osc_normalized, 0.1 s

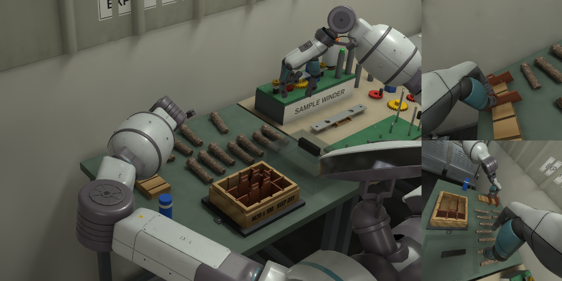R 756 -388 252, 1 0 -100, 51 86 0, 34, tips 22 21 153, 22 95 155, 8 55 93. L 952 53 83, 9 1 -100, -98 -16 -9, 0, tips 21 -50 153, 25 -68 154, 9 -54 89. Base. Camera -321 857 1126, 64 -54 -55, -63 -78 3

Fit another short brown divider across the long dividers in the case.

[0.000, 0.000, 0.000, 0.000, 0.000, 0.000, 0.44, 0.000, 0.000, 0.000, 0.000, 0.000, 0.000, 0.000, 0.000, 0.000, 0.000, 0.000, 0.063, 0.000, 0.000, 0.000, 0.99, 0.000, 0.000, 0.000, 0.000, 0.000, 0.000, 0.000, 0.003, -0.008, 0.000, 0.000, 0.000]
